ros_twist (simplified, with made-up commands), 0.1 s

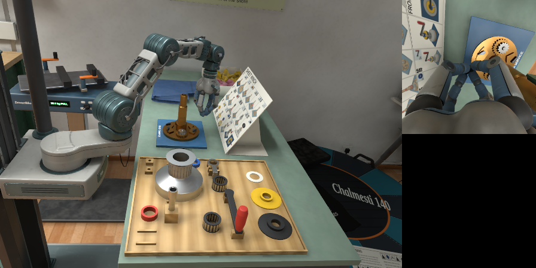R 556 361 962, -4 -10 -99, -84 55 -2, 2, tips 0 -10 157, 19 0 157, 0 11 156, -19 0 157. Base. Camera 374 -851 1550, 13 86 -50, 99 -9 10

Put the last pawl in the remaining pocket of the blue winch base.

twist: {linear: {x: -0.048, y: 0.057, z: -0.074}, angular: {x: -0.01, y: 0.10, z: 0.69}}
gripper: {position: 0.000}
thumb: {thumb_x: 0.000, thumb_y: 0.000, thumb_z: 0.000}
index: {index_x: 0.000, index_y: 0.000, index_z: 0.000}
middle: {middle_x: 0.000, middle_y: 0.000, middle_z: 0.000}
ring: {ring_x: 0.000, ring_y: 0.000, ring_z: 0.000}
cmd_vel: {linear: {x: 0.000, y: 0.000}, angular: {z: 0.00}}
